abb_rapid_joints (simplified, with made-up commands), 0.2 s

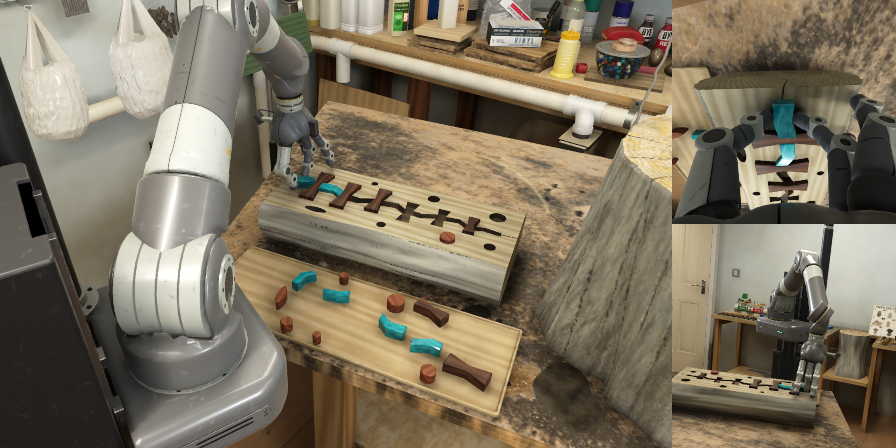R joints -56 51 -7 72 -16 66 4, 495 524 137, 6 -3 -100, 87 49 4, 27, tips 0 -27 176, 30 95 176, 0 23 178, -30 98 175. Torso joints 842. Base. Camera -34 -510 794, 43 70 -57, 85 -52 0
MoveAbsJ [-56.1,50.8,-7.1,72.1,-16.1,66.0,3.7], v10, fine, tool0;
g_MoveTo 26.7;
Set_thumb [0.0,-27.5,175.6];
Set_index [30.3,94.9,176.2];
Set_middle [0.0,22.5,178.3];
Set_ring [-30.3,98.2,175.2];
Set_torso [842.1];
Set_base [0.0,0.0,0.0];

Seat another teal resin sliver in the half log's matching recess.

MoveAbsJ [-56.1,50.6,-7.1,72.3,-16.1,66.0,3.6], v10, fine, tool0;
g_MoveTo 36.2;
Set_thumb [0.0,-33.5,175.6];
Set_index [30.3,102.9,172.2];
Set_middle [0.0,29.5,178.3];
Set_ring [-30.3,106.2,171.3];
